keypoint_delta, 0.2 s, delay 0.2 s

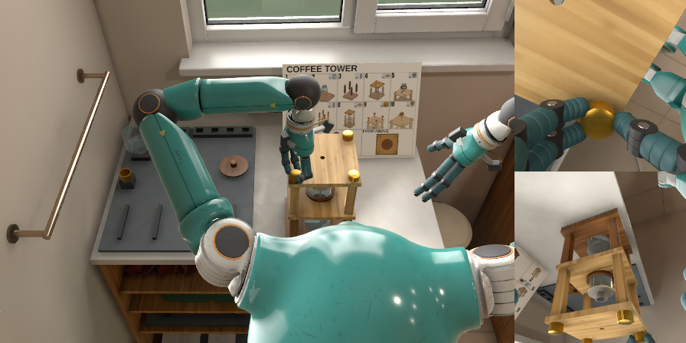R 354 839 764, -51 84 19, -35 0 -94, 126, tips 0 -75 146, 12 74 147, -12 74 147. L 60 863 787, -3 100 -1, 39 1 -92, 19, tips 0 19 145, 12 -16 146, -12 -18 147. Base. Camera 1971, -3 74 68, 100 4 0

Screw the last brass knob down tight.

R500500500 L497500496475501522531501491t500488496i500509497m500510496 B500500500
